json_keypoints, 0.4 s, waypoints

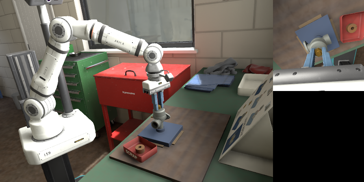R 477 401 971, 1 0 -100, 3 -100 0, 18. Base. Camera 1110 -85 1348, -80 49 -35, 56 82 -12
{"arm": {"points": [475.9, 400.9, 1091.1, 476.2, 419.7, 971.0, 477.5, 381.4, 971.2]}, "base": [0.0, 0.0, 0.000]}

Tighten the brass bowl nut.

{"arm": {"points": [476.1, 400.6, 1091.7, 484.7, 407.3, 971.7, 469.3, 394.1, 971.6]}, "base": [0.1, 0.0, 0.000]}
